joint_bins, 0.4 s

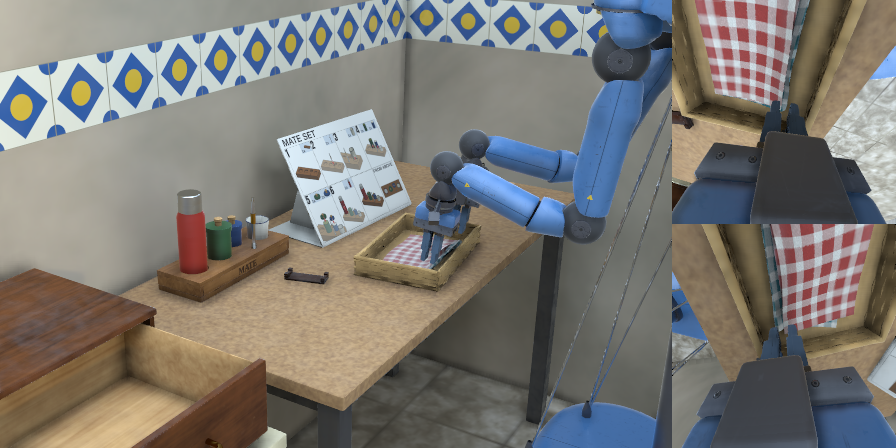R joints -39 19 88 -4 -101 -59, 474 82 60, 13 2 -99, 98 12 13, 13. L joints 13 0 113 1 -105 -96, 448 296 61, 13 2 -99, -98 -12 -14, 13. Torso joints 690. Base. Camera -363 2011 866, 49 -79 -36, -85 -53 0

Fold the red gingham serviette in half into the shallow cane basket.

125 124 148 122 123 128 35 129 126 146 130 125 128 35 128 128 128 128
